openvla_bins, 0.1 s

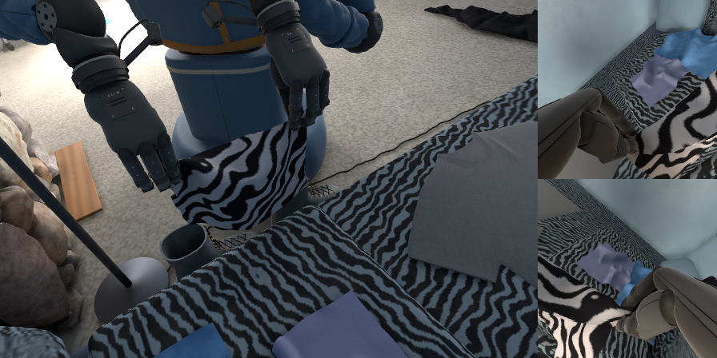R -147 -6 463, 12 71 70, 52 55 -65, 1, tips 16 36 125, 24 54 125, 6 53 127, -13 48 121. L 44 -98 523, 11 71 70, -48 -58 66, 0, tips 15 -37 124, 24 -52 125, 6 -52 125, -13 -48 121. Camera 826, -12 -70 -70

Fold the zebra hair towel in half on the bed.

128 128 128 128 128 128 0 128 128 128 128 128 128 128 128 128 128 128 128 128 128 128 128 128 128 0 128 128 128 128 128 128 128 128 128 128 128 128
